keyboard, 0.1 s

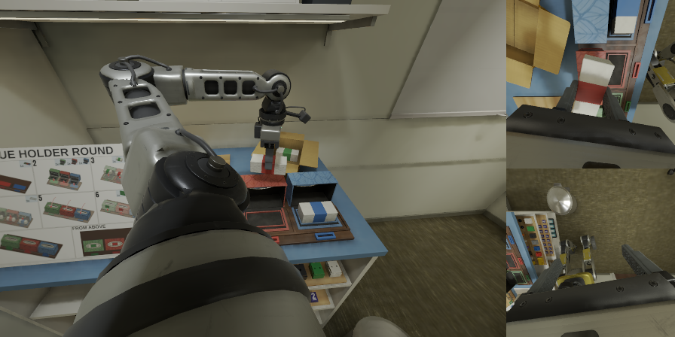R 352 46 -204, 0 100 0, 31 0 -95, 110. L 49 291 451, -1 100 1, -15 1 -99, 45. Base. Head 72 35. Camera 474, 0 58 81, 100 0 0

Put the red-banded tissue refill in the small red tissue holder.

L> a1 f5 s21 q3 x3
